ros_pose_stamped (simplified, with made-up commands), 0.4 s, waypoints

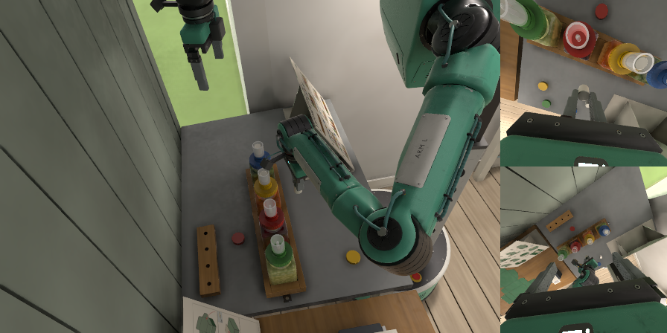R 594 187 613, 0 0 -100, -20 -98 0, 110. L 413 234 233, 0 0 -100, 32 -95 0, 22. Base. Camera 430 874 1062, 11 -65 -75, -99 -2 -13
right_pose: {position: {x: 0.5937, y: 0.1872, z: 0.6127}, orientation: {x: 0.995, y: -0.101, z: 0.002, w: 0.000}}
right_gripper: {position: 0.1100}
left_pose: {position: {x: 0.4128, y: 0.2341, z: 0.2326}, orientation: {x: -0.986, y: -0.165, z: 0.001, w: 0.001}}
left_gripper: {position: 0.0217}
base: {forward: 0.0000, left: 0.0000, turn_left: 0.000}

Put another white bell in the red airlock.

right_pose: {position: {x: 0.5938, y: 0.1871, z: 0.6127}, orientation: {x: 0.995, y: -0.101, z: 0.002, w: 0.000}}
left_pose: {position: {x: 0.4923, y: 0.2894, z: 0.2822}, orientation: {x: -0.986, y: -0.164, z: -0.002, w: 0.000}}
left_gripper: {position: 0.0157}
